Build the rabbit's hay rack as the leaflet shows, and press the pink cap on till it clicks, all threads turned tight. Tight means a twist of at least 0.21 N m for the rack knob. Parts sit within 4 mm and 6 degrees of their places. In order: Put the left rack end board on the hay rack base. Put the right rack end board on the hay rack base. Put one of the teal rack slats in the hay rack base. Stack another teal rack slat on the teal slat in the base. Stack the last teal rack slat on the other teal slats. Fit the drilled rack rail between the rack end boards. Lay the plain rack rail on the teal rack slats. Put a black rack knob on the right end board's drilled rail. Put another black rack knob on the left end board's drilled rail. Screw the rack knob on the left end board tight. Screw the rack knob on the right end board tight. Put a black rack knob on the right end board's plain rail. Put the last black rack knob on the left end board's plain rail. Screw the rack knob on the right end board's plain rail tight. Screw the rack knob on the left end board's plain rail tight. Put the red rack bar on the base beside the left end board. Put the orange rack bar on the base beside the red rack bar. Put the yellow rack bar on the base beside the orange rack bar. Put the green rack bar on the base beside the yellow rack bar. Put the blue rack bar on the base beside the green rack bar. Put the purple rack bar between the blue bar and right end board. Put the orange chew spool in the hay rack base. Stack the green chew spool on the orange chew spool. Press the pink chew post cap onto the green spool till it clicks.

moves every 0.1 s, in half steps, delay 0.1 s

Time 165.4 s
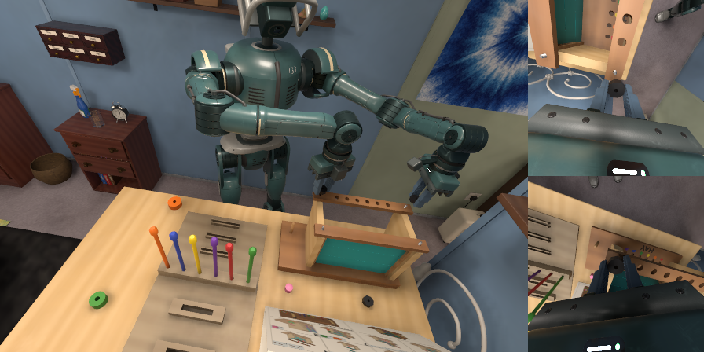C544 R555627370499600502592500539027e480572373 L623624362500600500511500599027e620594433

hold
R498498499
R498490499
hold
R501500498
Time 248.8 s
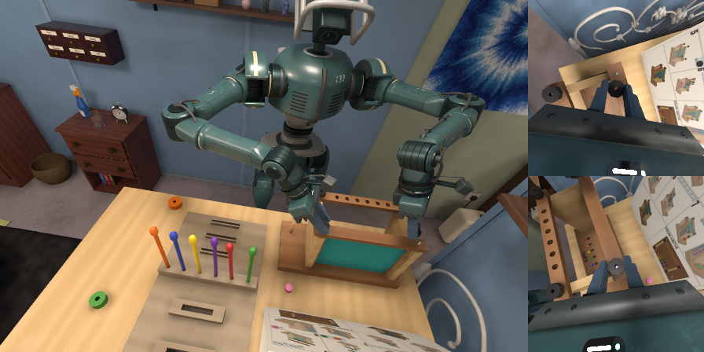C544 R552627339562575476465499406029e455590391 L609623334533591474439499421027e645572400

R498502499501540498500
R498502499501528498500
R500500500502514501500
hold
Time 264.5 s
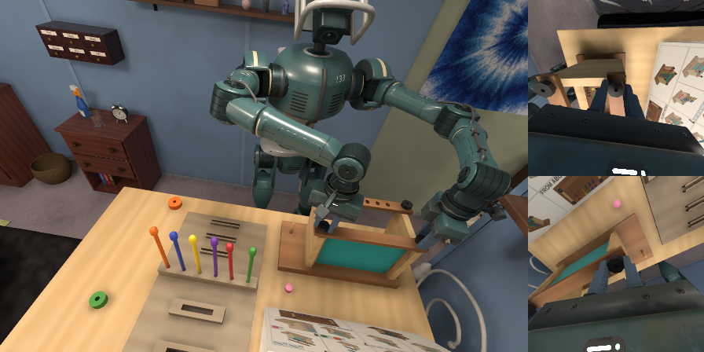C544 R551629340500600501415500552027e488568381 L614628331499600500453500412027e645579399

R498498499501608498500 L502498501497612500500
R498498499501608498500 L502498501497612500500
R498498499500604500500 L502498501500608500500
R498498499500586500500 L500498500500588500500
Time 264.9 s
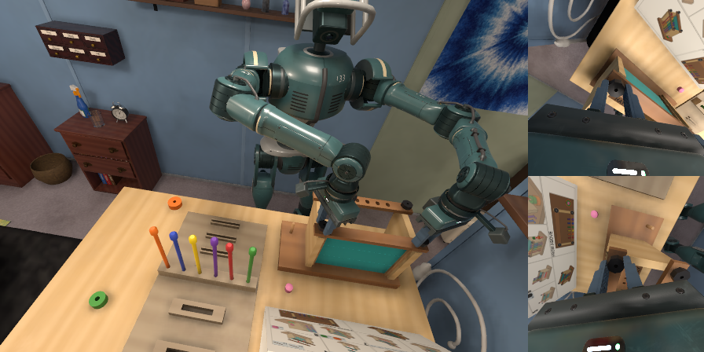C544 R551629340501600501479499598027e488566381 L614628331500600499403499477027e646580399

R498498499500560500500 L500498500500564500500e502494504
R498498499500532500500 L500498500500534500500
hold
hold
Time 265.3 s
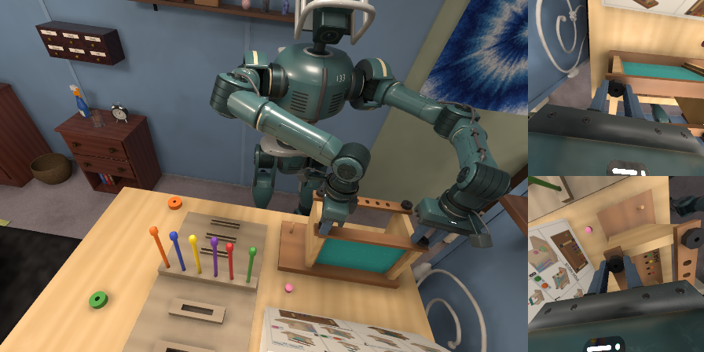C544 R551629340501600500526499596027e489565381 L614628331500600500404500527027e645579399

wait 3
L500496500
hold
hold
R497498500500500500514 L500496500499500502514
hold
hold
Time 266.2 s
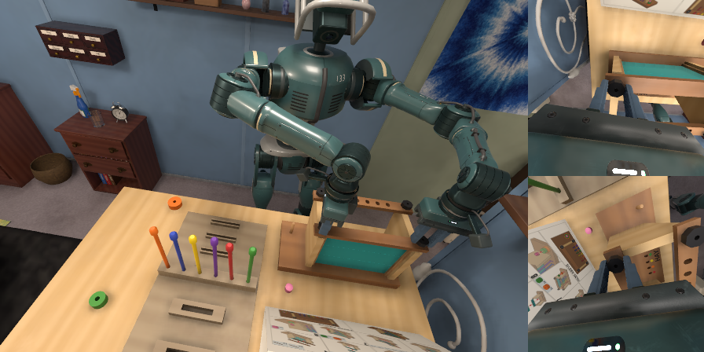C544 R551629340501600500527499596027e489564381 L614627331499600499404499527033e646579399

R502500501
R503500500500486500500 L500502500501488498500
R502500501500464500500 L502500501501466498500
R500500500500436500500 L499500502500438500500
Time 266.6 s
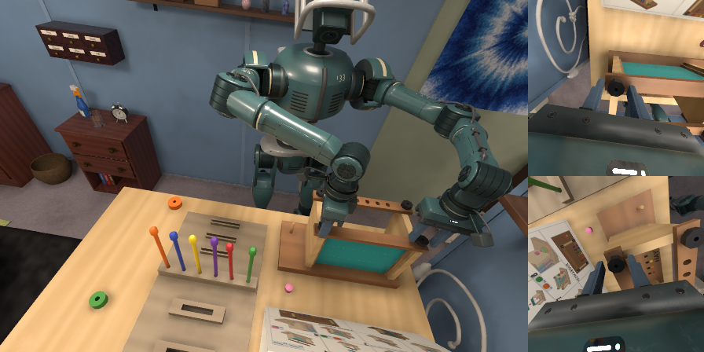C544 R551628339501600500523499597041e489564381 L614627331499600499403500523041e646579399

R500500500500410500500 L499500502500410500500
R500502500500394500500 L500502500500394500500e500496500
R500502500499390502500 L500502500502390501500
R500500500499390502500 L500498500502390501500
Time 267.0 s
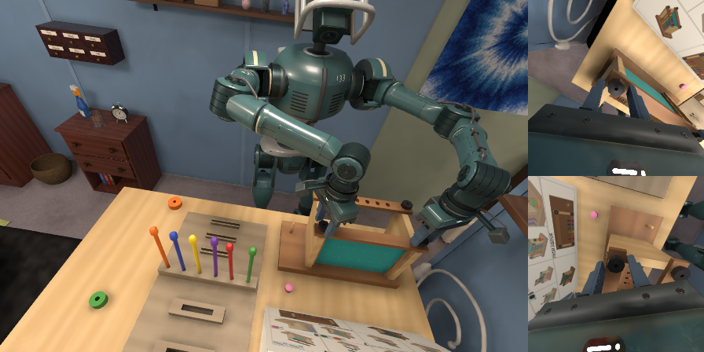C544 R551629340501600501461499592041e488567381 L614627331500600499408499462041e646579399

R500500500500388500500 L500498500500388500500
R500500500498390499500 L500500500500390500500e502496501
R499500502498390499500 L500502500502390501500
R499500502500390500500 L500500500500388500500
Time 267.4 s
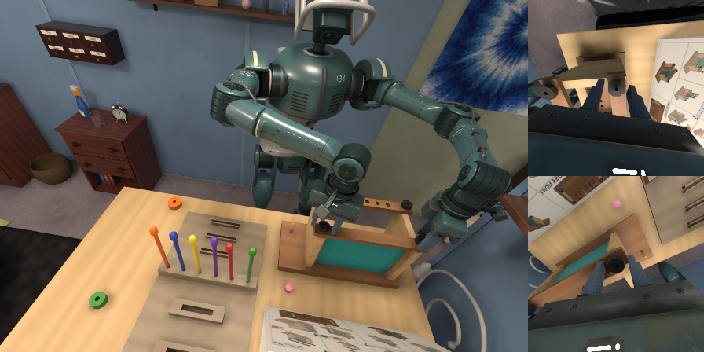C544 R551629339501600501405500532041e488570380 L614627331499600499467499406041e646579399

R500500500500390500500 L500500500501388498500e499494502
R501500498500390500500 L500500500502392501500
R500500500499388502500e499500502 L500498500500390500500
R500500500498390499500 L500500500500390500500
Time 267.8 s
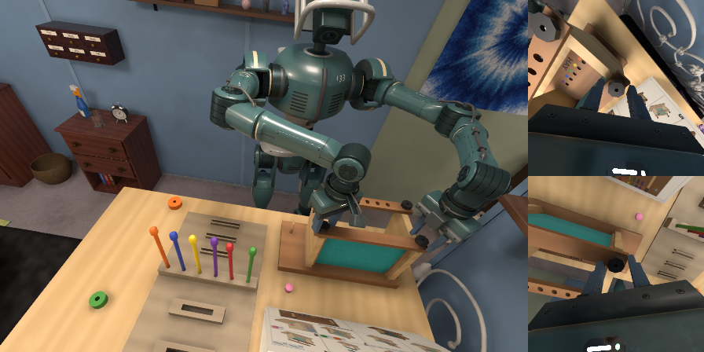C544 R551629340500600502413501451041e488572380 L614627331499600499549500413041e646578399

R500500500498390499500 L500500500502390501500
R500500500500390500500 L500502500502390501500e498498499
R500500500500390500500 L500500500500390500500
R500500500500390500500 L500498500500390500500
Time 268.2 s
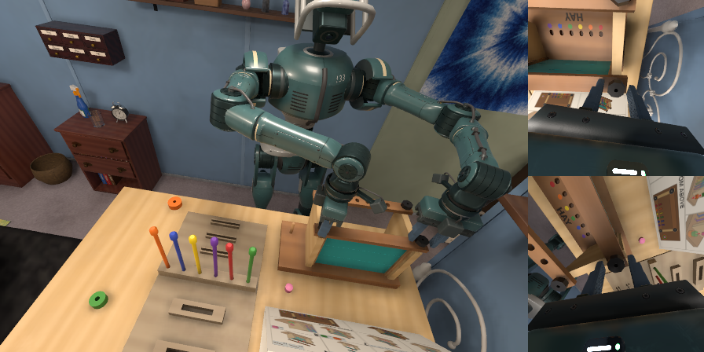C544 R551629340500600501479501402041e488573380 L614627331499600500598501479041e646578399

R500500500500388500500 L500500500502388501500e498498499
R500500500498390499500 L500500500502390501500
R500500500498390499500 L500500500500390500500
R500500500500390500500 L500500500500390500500e500494500
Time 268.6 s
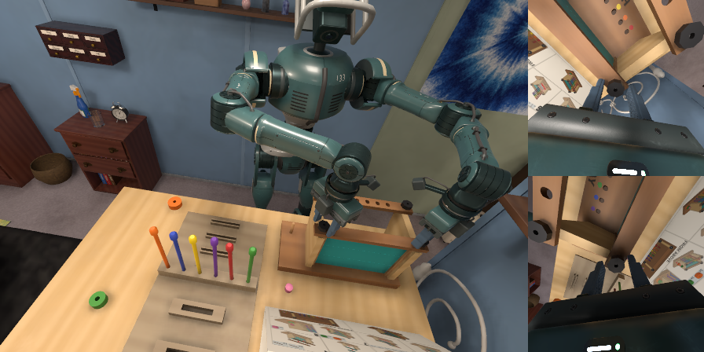C544 R551629340500600501560500420041e487574380 L614627331499600500580501559041e646578399

R500500500500390500500 L500500500500388500500
R500500500500390500500 L500500500500388500500
R500500500497390500500 L502500501502390501500
R500500500498402499500 L502500501502402501500e500494500
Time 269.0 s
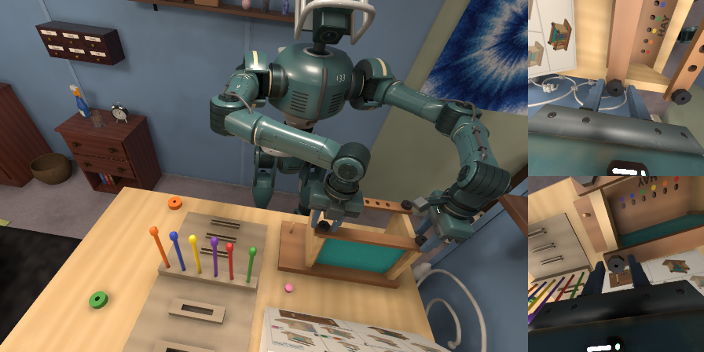C544 R551628340501600501600500491041e487576379 L614627331500600499509501600041e646578399

R500500500500424500500 L500500500500424500500
R500500500500454500500 L498500499500454500500
R500500500500480500500 L500500500500480500500
hold
